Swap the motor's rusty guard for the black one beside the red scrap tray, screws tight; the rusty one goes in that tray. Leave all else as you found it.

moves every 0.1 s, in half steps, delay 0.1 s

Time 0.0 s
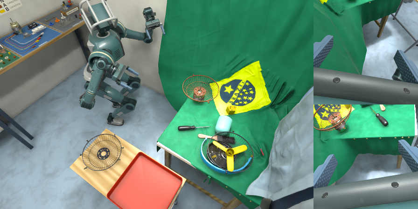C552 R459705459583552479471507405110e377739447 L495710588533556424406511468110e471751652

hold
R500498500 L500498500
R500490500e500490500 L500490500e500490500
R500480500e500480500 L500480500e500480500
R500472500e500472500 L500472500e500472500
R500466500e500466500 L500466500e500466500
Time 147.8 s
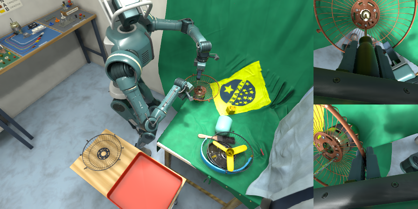C552 R549746460536589529431546445005e482717388 L563715478499600500467500405029e546669551

L500498500501620498500
L500498500500618500500
L498500499500618500500
L499500502498618499500
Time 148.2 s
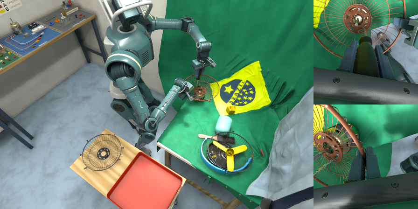C552 R549746460536589529431546445005e482717388 L563715478500600500406500467029e546666551

L499498502498618499500
L500500500500618500500
L498500499501618498500
L500498500499618497500
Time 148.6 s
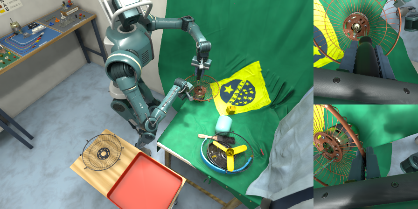C552 R549746460536589529431546445005e482717388 L563716478500600500415500553029e546665551

L499498502498618499500
L500500500500618500500
L500500500501618498500
L500500500501618498500
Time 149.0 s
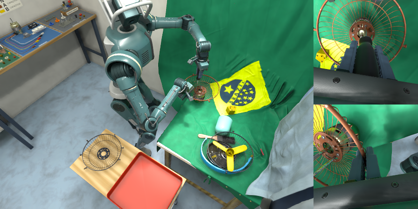C552 R549746460536589529431546445005e482717388 L563715478500600500489500599029e546663552

L500502500500612500500
L500504500500594500500
L500508500500518500500
L500510500500436500500
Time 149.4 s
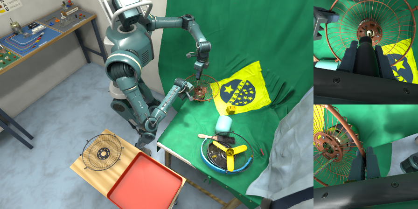C552 R549746460536589529431546445005e482717388 L563716478500600500557500582029e546662552

L500508500500396500500
L498506499500386500500
L500506500500380500500
L500506500499380502500
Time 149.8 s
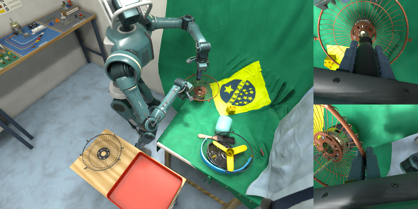C552 R549746460536589529431546445005e482717388 L562717478501600500484500599029e546664552

L500506500499380502500
L500506500500380500500
L500506500500380500500
L500506500499380502500
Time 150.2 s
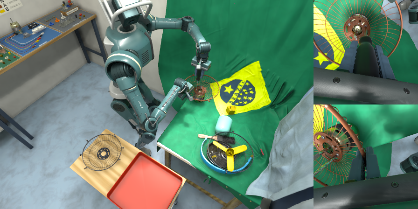C552 R549746460536589529431546445005e482717388 L563717478501600500413500549029e546665551

L500506500499380502500
L500506500502382501500
L500506500501382503500
L499506502499380502500
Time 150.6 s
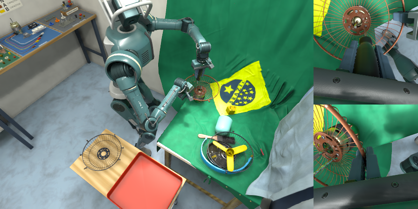C552 R549746460536589529431546445005e482717388 L563717478500600501407500463029e546667551

L499506502500380500500
L500506500500380500500
L500506500501380503500
L500506500499380502500
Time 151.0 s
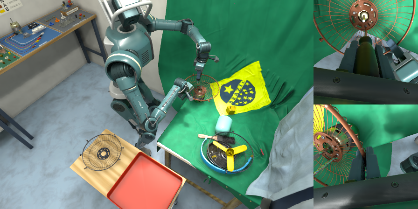C552 R549746460536589529431546445005e482717388 L563717478500600500472500404029e546669551

L497506501500380500500
L497506501500380500500
L500506500499380502500
L500506500499382502500
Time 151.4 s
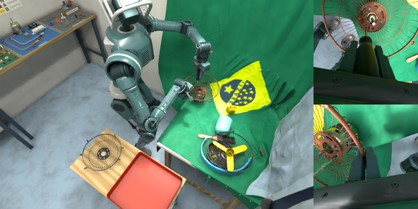C552 R549746460536589529431546445005e482717388 L563717479500600500557500418029e545672551

L500504500499392502500
L500504500499410502500
L498502499500446500500
hold
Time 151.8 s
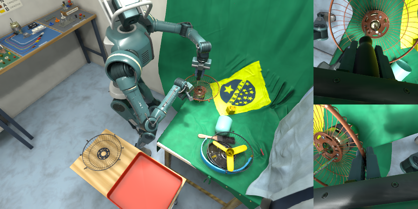C552 R549746460536589529431546445005e482717388 L563716479500600500597500477029e545675550

hold
hold
L500496500499536502500
L500490500500576500500
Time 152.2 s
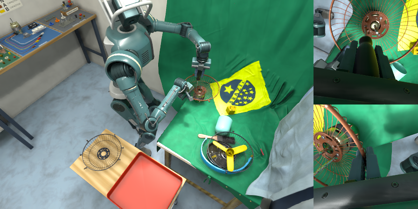C552 R549746460536589529431546445005e482717388 L563716479500600500597500476029e544675550

L500490500500598500500
L500496500500610500500
L500500500498616499500
L500500500498618499500
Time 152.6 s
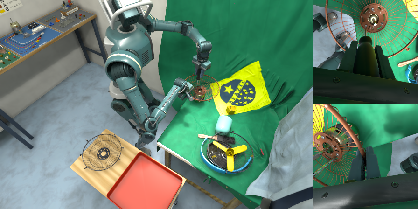C552 R549746460536589529431546445005e482717388 L563715478499600500553500415029e545672550

L500498500499618497500
L500498500499618497500
L498500499500618500500
L500500500500618500500
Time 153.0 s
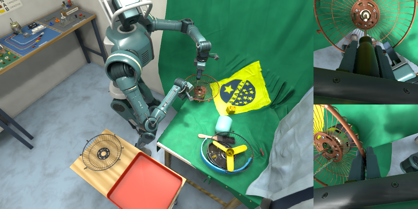C552 R549746460536589529431546445005e482717388 L563715478500600500467500406029e546669551

L500498500499618497500
L500498500499618497500
L500500500500618500500
L500500500500618500500
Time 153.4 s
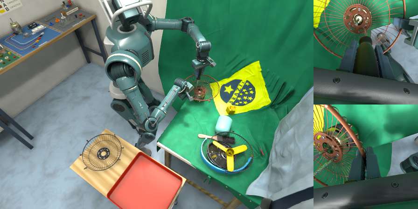C552 R549746460536589529431546445005e482717388 L563715478500600500406500467029e546667551

L500500500500618500500
L500498500500618500500
L498500499498618499500
L498500499498618499500
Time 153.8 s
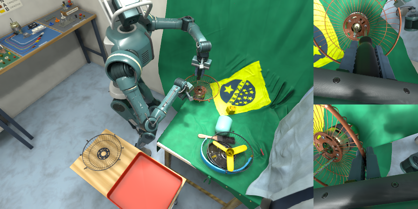C552 R549746460536589529431546445005e482717388 L563715478500600500415500553029e546665551

L499498502501618498500
L499498502501618498500
L500500500498618499500
L500500500500618500500
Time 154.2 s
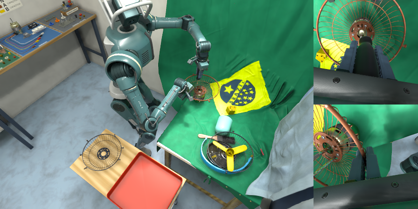C552 R549746460536589529431546445005e482717388 L562715478500600500489500599029e546663552

L500502500500614500500
L500504500500594500500
L500508500500516500500
L500510500500436500500
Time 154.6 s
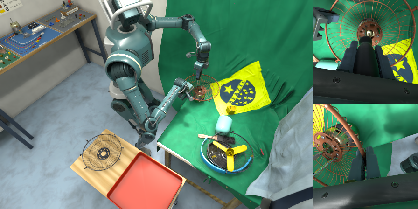C552 R549746460536589529431546445005e482717388 L563716478500600500557500582029e546663552

L500508500500396500500
L498506499500386500500
L500506500500382500500
L500506500499380502500
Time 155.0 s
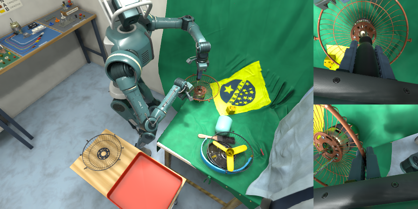C552 R549746460536589529431546445005e482717388 L562716478501600500483500599029e546664552

L500506500499380502500
L500506500500382500500
L500506500500380500500
L500506500499380502500
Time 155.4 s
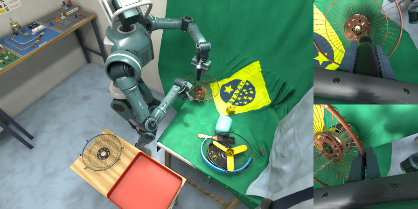C552 R549746460536589529431546445005e482717388 L563716478500600500413500549029e546666551

L500506500499380502500
L500506500500380500500
L500506500502382501500
L500506500499382502500
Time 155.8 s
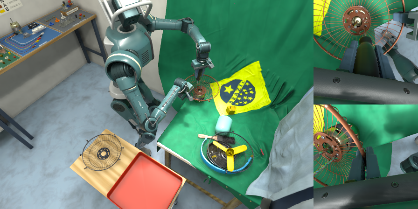C552 R549746460536589529431546445005e482717388 L563716478500600500408500462029e546668551

L499506502499380502500
L499506502499380502500
L500506500501382503500
L498506499501382503500
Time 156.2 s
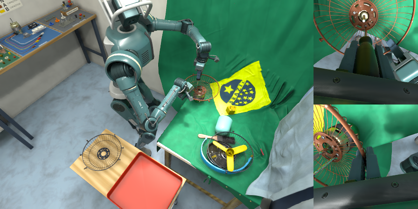C552 R549746460536589529431546445005e482717388 L563716478500600500472500404029e546670551

L498506499500380500500
L497506501500380500500
L500506500499380502500
L500506500499382502500e494528494
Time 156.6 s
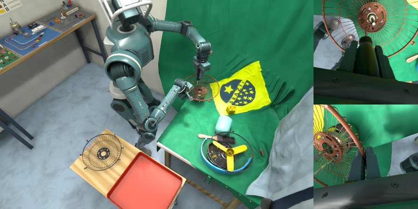C552 R549746460536589529431546445005e482717388 L563716479500600500557500418029e545673551

L500504500499394502500
L500504500499412502500
L500502500500446500500
hold
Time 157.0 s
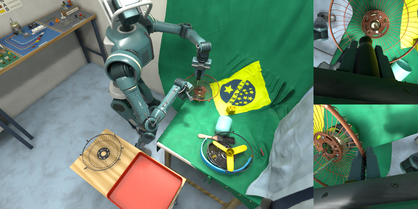C552 R549746460536589529431546445005e482717388 L563716479500600500597500477029e544677550

hold
hold
L500496500500536500500
L500490500498576499500e506474506
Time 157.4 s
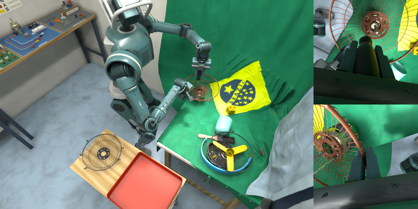C552 R549746460536589529431546445005e482717388 L563716479500600500597500476029e544677549

L500490500498600499500e509458509
L500496500500610500500e506468506
L500498500500616500500
L500500500498618499500
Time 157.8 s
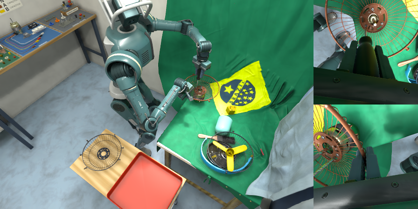C552 R549746460536589529431546445005e482717388 L563715479499600500553500415029e545671551

L498500499499620497500
L498500499499618497500
L500498500501618498500
L500498500500618500500
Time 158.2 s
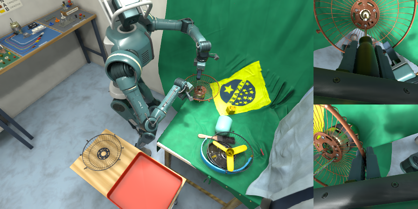C552 R549746460536589529431546445005e482716388 L563715478500600500467500406029e546668551

L501500498500618500500
L500500500498618499500
L500500500498618499500
L500498500501618498500
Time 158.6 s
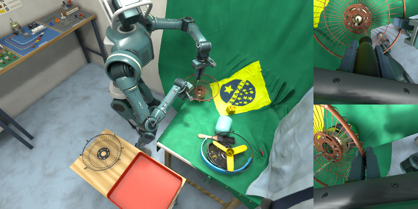C552 R549746460536589529431546445005e482716388 L563715478500600500406500467029e546666551

L498498499501618498500
L498500499500618500500
L499500502498618499500
L499498502498618499500
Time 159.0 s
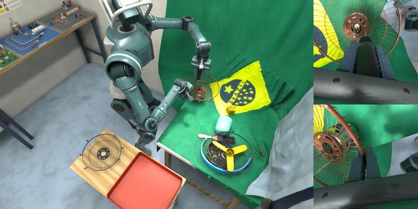C552 R549746460536589529431546445005e482716388 L562715478500600500415500553029e546664551

L499498502500618500500
L500500500500618500500
L500500500501618498500
L500500500501618498500
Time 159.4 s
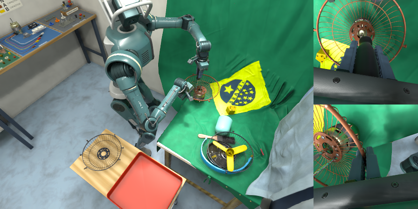C552 R549746460536589529431546445005e482716388 L562715479500600500489500599029e546663552

L500502500500614500500
L500504500500594500500
L500508500500516500500
L500510500500436500500
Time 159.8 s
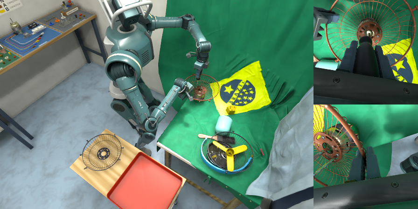C552 R549746460536589529431546445005e482716388 L563716479500600500557500582029e547662552

L500508500500398500500
L500506500499386502500
L500506500499380502500
L500506500500380500500
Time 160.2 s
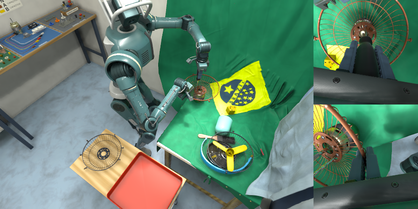C552 R549746460536589529431546445005e482716388 L563716478500600500484500599029e546663552

L498506499500380500500
L500506500499380502500
L500506500499382502500
L500506500499380502500
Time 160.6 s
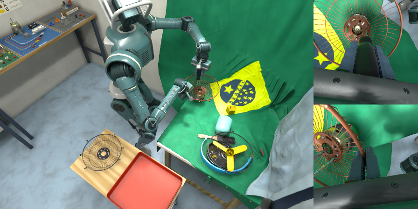C552 R549746460536589529431546445005e482716388 L563716478500600500413500549029e546665552

L500506500500380500500
L500506500502380501500
L500506500501382503500
L500506500499382502500
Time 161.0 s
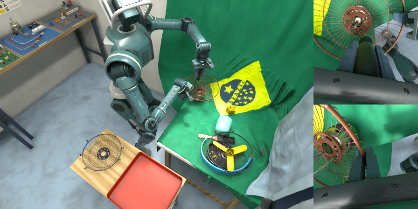C552 R549746460536589529431546445005e482716388 L563716478500600501408500462029e546667551

L499506502500380500500
L498506499500380500500
L500506500499380502500
L500506500499380502500
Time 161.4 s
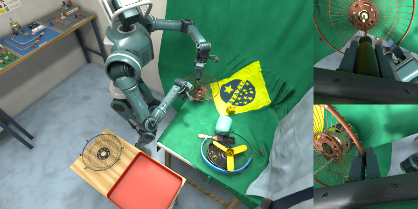C552 R549746460536589529431546445005e482716388 L563716478500600500472500404029e546669551

L500506500499380502500
L498506499499382502500
L498506499499380502500
L498506499499382502500
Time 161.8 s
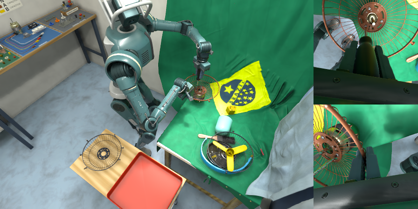C552 R549746460536589529431546445005e482716388 L563716479500600500558500418029e545672551

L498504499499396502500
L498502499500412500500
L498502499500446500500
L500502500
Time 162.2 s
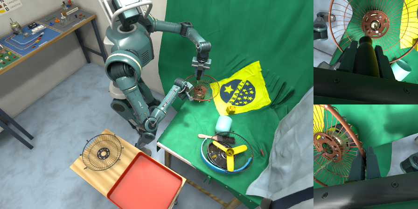C552 R549746460536589529431546445005e482716388 L563716479500600500597500477029e545675550

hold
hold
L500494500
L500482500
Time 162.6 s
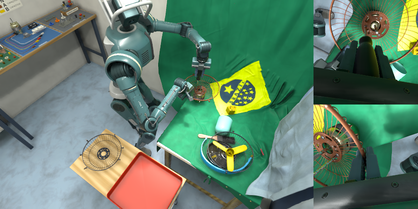C552 R549746460536589529431546445005e482716388 L563716479500600500598500480029e544675550

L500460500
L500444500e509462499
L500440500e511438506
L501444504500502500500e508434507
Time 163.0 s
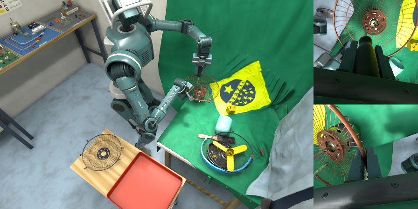C552 R549746460537588530431547445007e482717388 L563707479500600500598500480029e546670550

L501458517499510502500e502454520
L503474535500522500500e497466535
L510488558500538500500e491474554
L512494578500550500500e482484572
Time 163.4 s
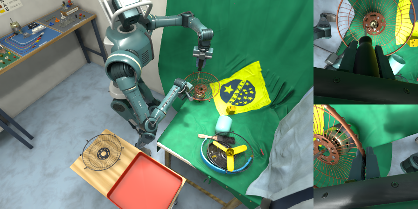C552 R549746460536588529431547445004e482717388 L563699484500600500595500468029e546659554

L513500593500558500500
L515498600500562500500
L515498602500564500500
L513498599501564498500
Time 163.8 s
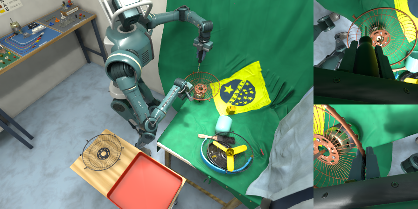C552 R549746460536588529431547445004e482716388 L566699505500600499572500430029e541658571

L512498590501558498500
L512498578500550500500
L508500553500536500500
L504500533500522500500
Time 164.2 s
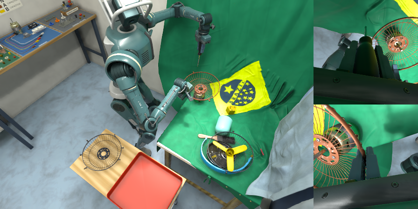C552 R549746460536588529431547445004e482716388 L569698523500600499538499408029e532658586

L502498513502510501500
L501498504
L500500500501500498500
hold
